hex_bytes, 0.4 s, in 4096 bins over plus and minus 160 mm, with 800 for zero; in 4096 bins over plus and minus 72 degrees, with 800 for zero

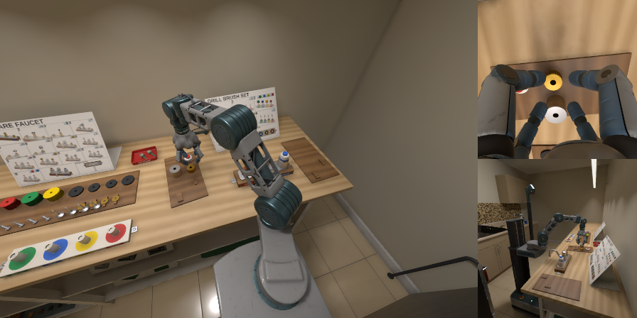R -230 572 543, 0 100 0, -47 0 -88, 53, tips 0 -36 157, 36 0 157, 0 36 158, -36 0 157. Base. Head -16 47. Camera 683, 0 73 68, 100 0 0

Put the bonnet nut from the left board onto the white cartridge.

74284094D800800800ABA800800800800800800800800800800800800800800800800800
